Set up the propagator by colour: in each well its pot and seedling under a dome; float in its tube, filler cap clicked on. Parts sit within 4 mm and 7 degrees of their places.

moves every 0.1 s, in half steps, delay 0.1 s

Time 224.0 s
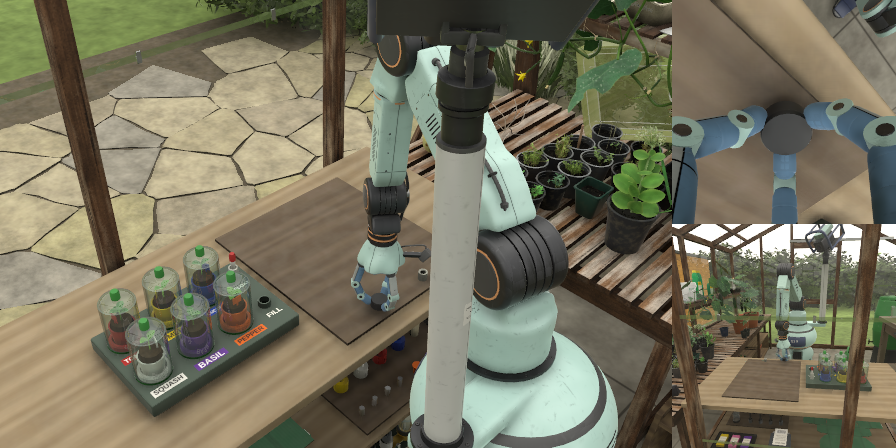C538 R523761526500600492445493417030t500479645i522512646m481511646e530614514

R422468496500512500500
R406478494500516500500
R400482495500520500500
R400482495498522500500
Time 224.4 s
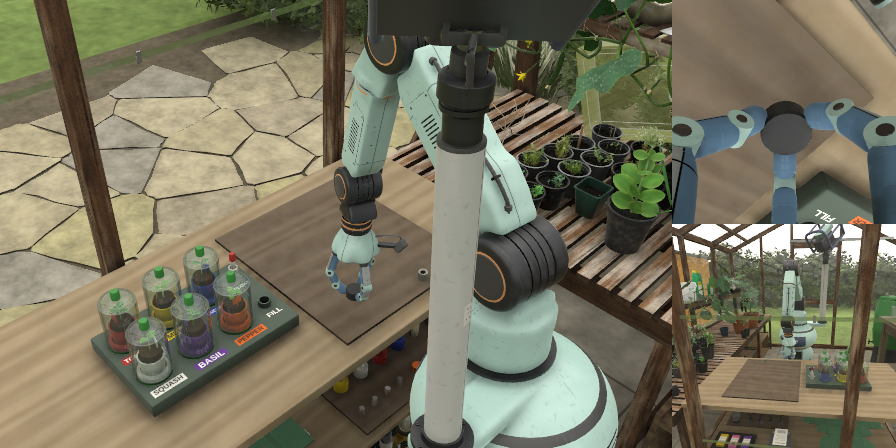C538 R507754525499600493438494421030t500479645i522512646m481511646e524610506

R402486495498522502500
R400490495500524502500
R404494494500522502500
R410496495500518502500
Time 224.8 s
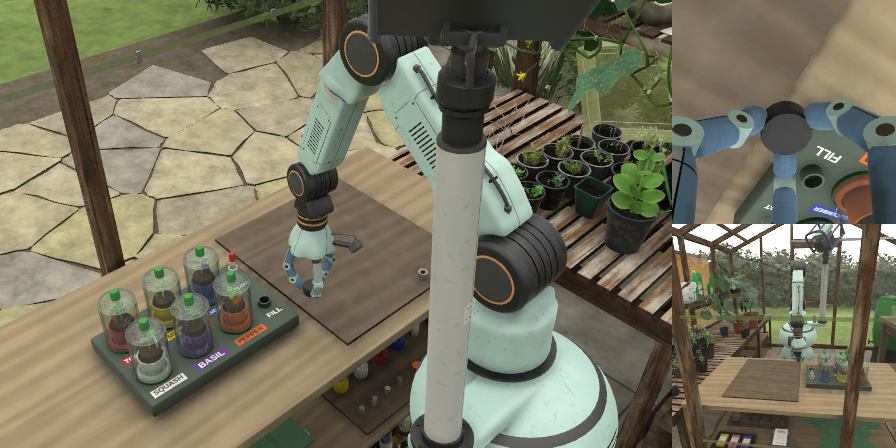C538 R485751524498600493426494433030t500479645i522512646m481511646e515612500

R424500495500514500500
R437502497500510500500
R453504497500506502500
R465504497500504502500t500523488i468484479
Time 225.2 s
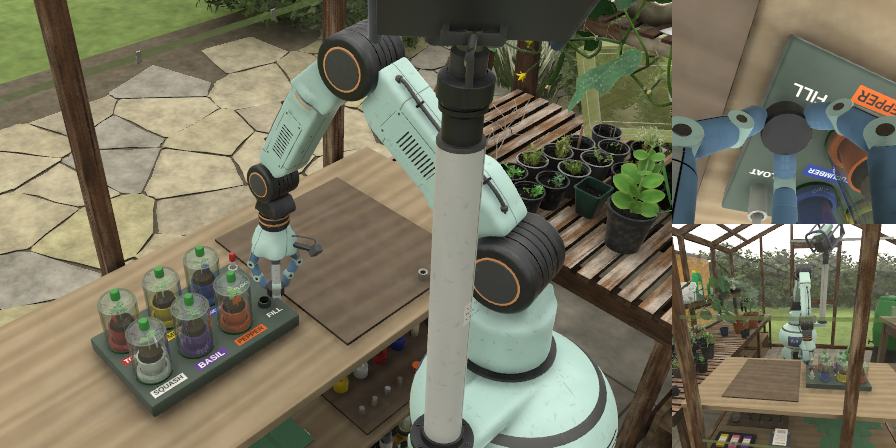C538 R467750523498600493419494442030t500479645i522512646m481511646e507616498

R482504499
hold
hold
hold
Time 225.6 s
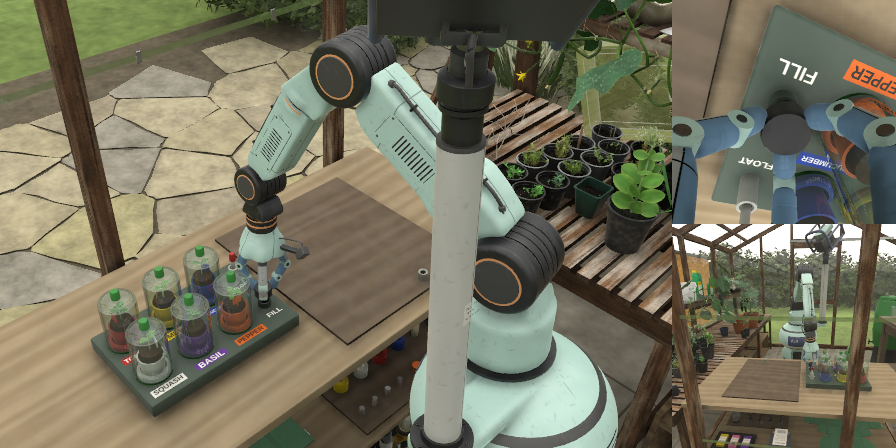C538 R463751523497600493418494443030t500479645i521512645m481511646e505618497

R502508500498500500500
R502518498498500498500
R500522500
R500522500
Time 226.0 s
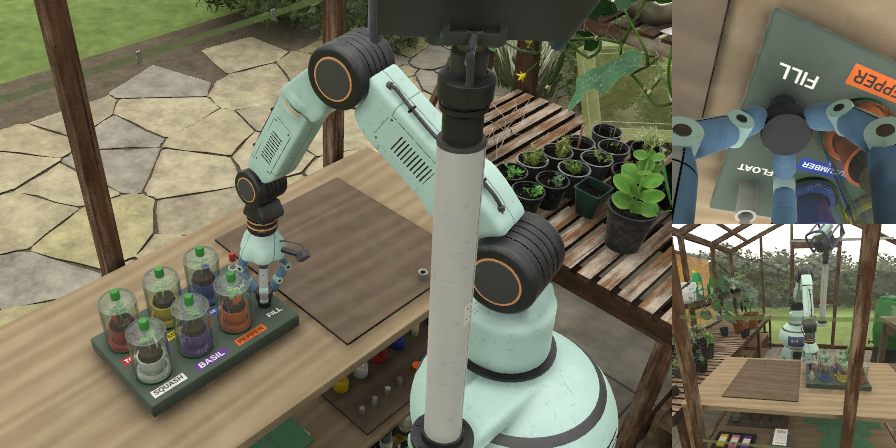C538 R463754523498600492418494443030t500479645i521512645m481511646e504620498

R502520500
R500514500
hold
R500502500
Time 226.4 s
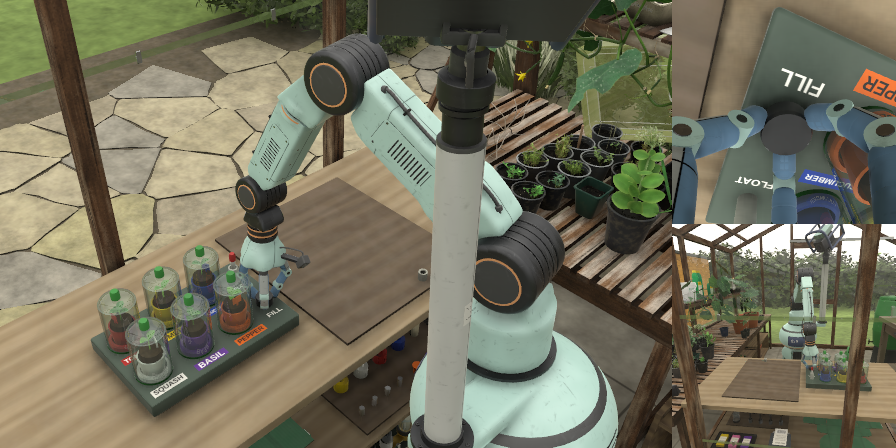C538 R463757523498600492418494444030t500479645i521512645m481511646e503623499

hold
hold
R500508500
R500514500
R500516500
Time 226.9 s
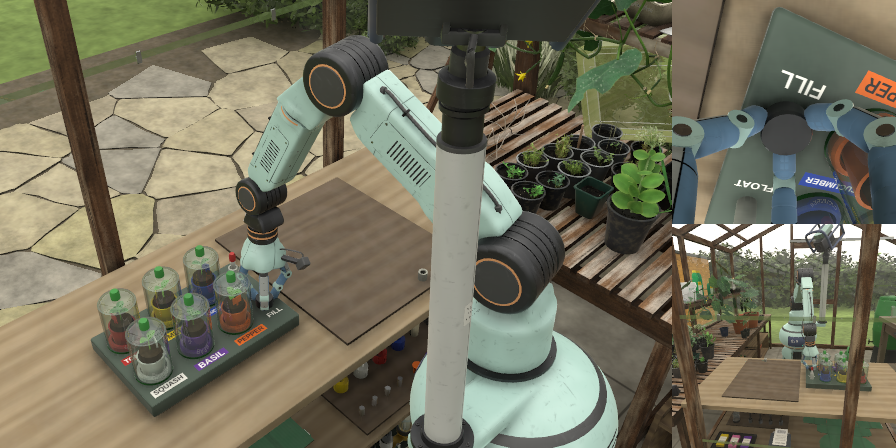C538 R463758523498600492418494443030t500479645i521512645m481511646e502623500

R500520500
R500526498
R500530498i470482481
R500530498
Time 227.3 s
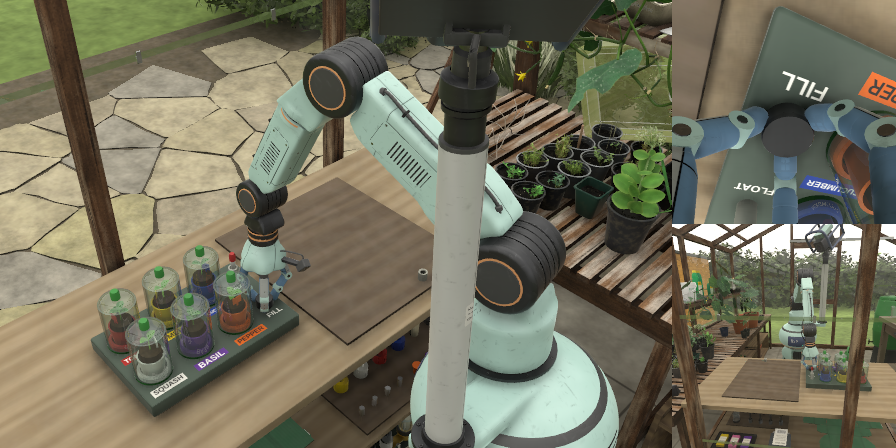C538 R463759523497600493418494444029t500480644i521513645m482512645e502624500

hold
R500530498498500498500
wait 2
R500518498
R500508498
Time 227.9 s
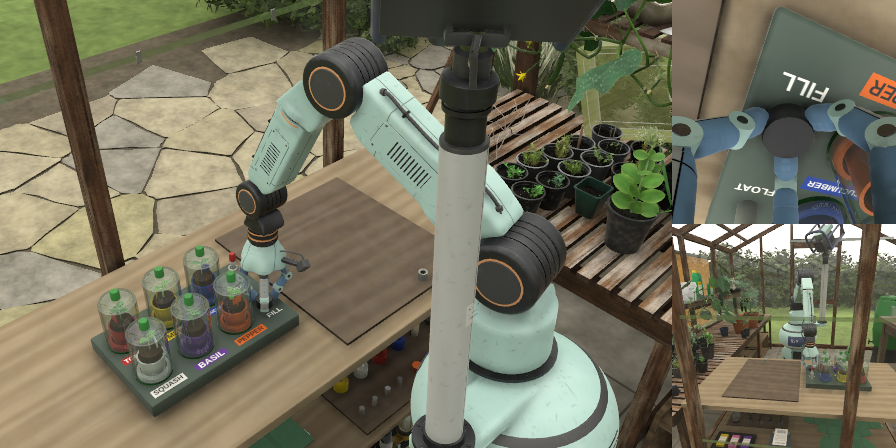C538 R463759523498600493418494444029t500480644i521513645m482512645e502624500

R500500500
R500494500
R500492500
hold
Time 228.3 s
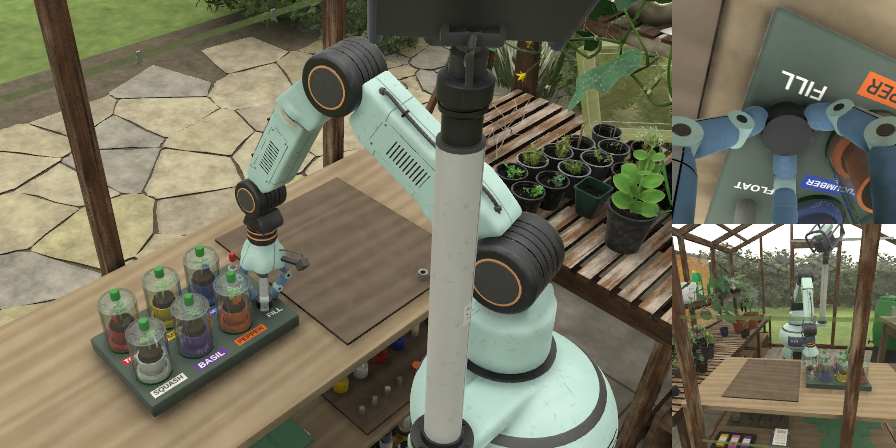C538 R463759523498600492418494444030t500479645i521512646m481512645e502624500

hold
Rt500518492i476486487m524486486
Rt500506498i491495497m509495497
Rt500499500i501500500m499500500
Rt500497500i502501500m498501500
R502498500t500496499i503502499m497502499
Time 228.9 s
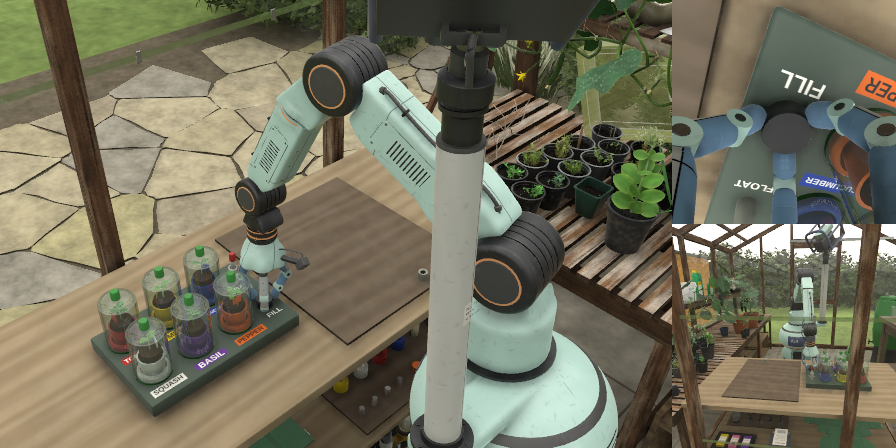C538 R463758523498600492418494444034t500477646i523513647m479512647e502623500

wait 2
Rt500498500m498501500
Rt500498501i500500501m497501501
Rt500497502i501500501m497501501
hold
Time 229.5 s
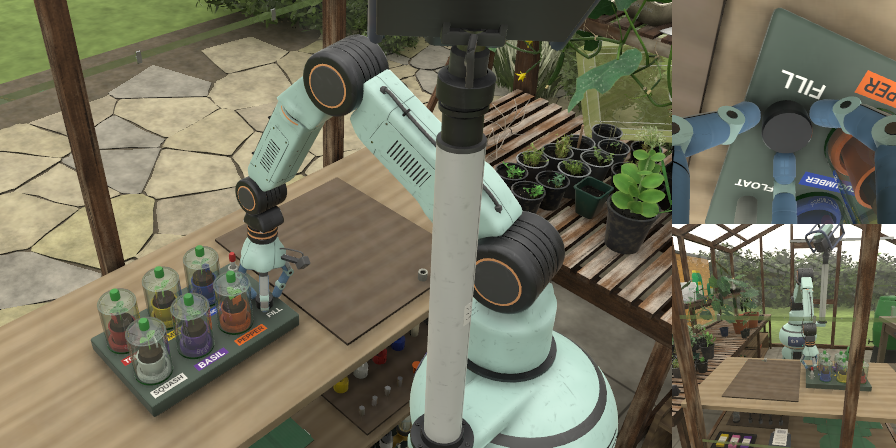C538 R463758523498600492418494444043t500471646i526515646m475515646e502623500

hold
Rt500499500
R500498500
R500480500i500501500
R502460498
R509440491
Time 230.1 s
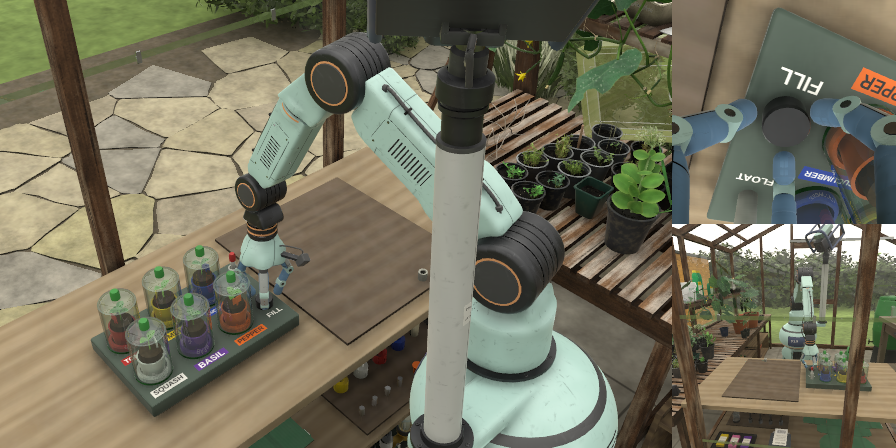C538 R463755523498600492418494444045t500469647i526515647m474515646e503622499

R519426479502500500500
R531420467504500499500
R540418456504500497500
R543416451504500497500
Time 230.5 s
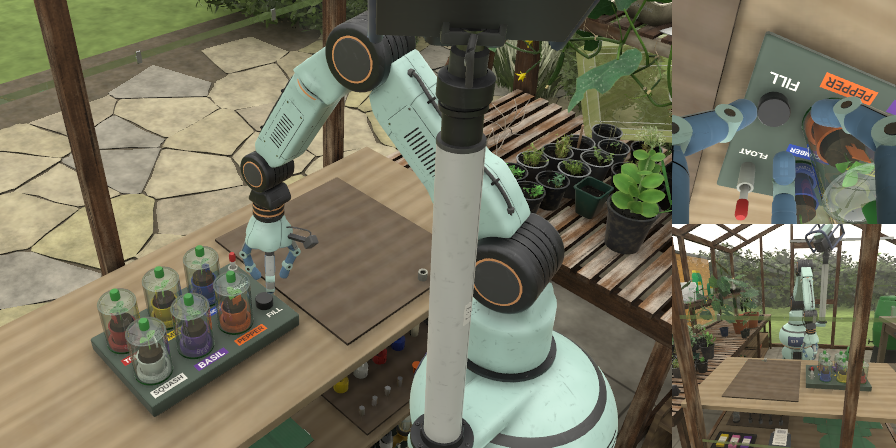C538 R468738517498600494418495443045t500469647i526515647m474515646e511609492

R545418451504500497500
R545422453504500497500
R542428455504500497500
R536436460504500497500
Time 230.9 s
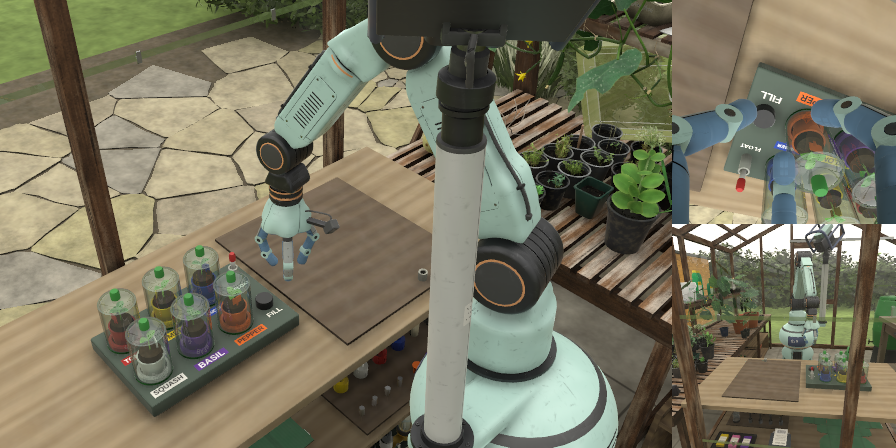C538 R478721506499600498418498443045t500469647i526515647m474515646e525594479

R531448467
R524462474
R517472481500500498500
R507484491
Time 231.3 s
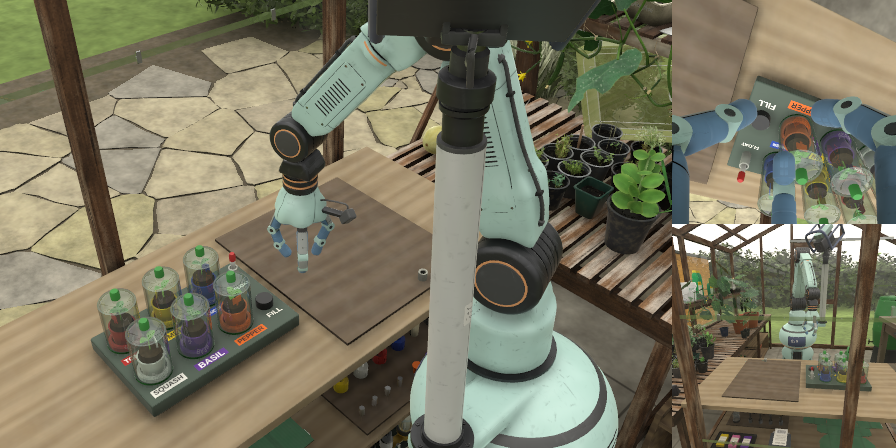C538 R484710499499600500418499443045t500469647i526516647m474515646e537587470

hold
R500500500500500500500
hold
R500500500
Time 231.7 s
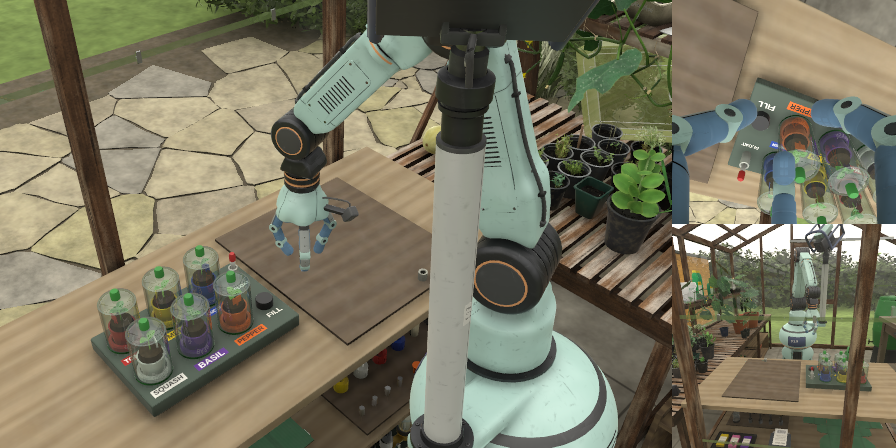C538 R485709499500600500418500443045t500469647i526516647m474515646e540586469

hold
hold
hold
hold
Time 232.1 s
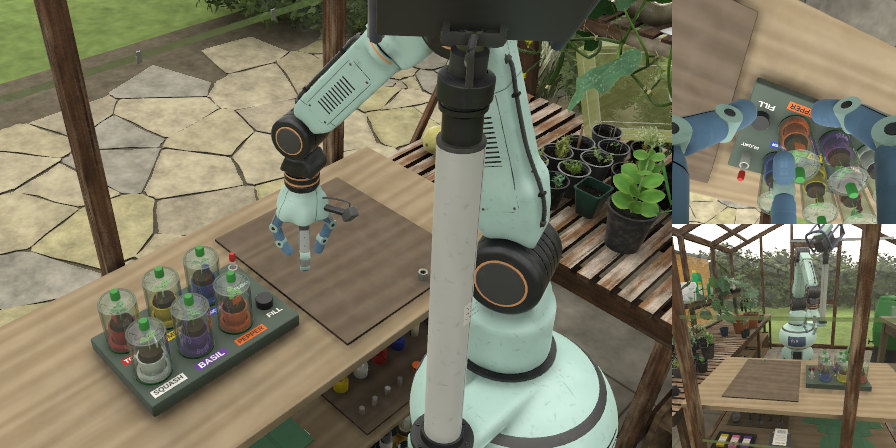C538 R485709499500600500418500443045t500469647i526516647m474515646e540586469

hold
hold
hold
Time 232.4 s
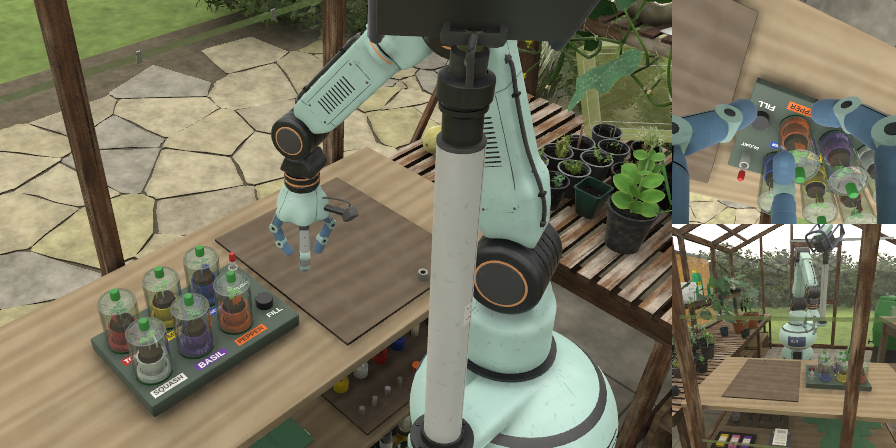C538 R485709499500600500418500443045t500469647i526516647m474515646e540586469

hold
hold
hold
hold
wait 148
done
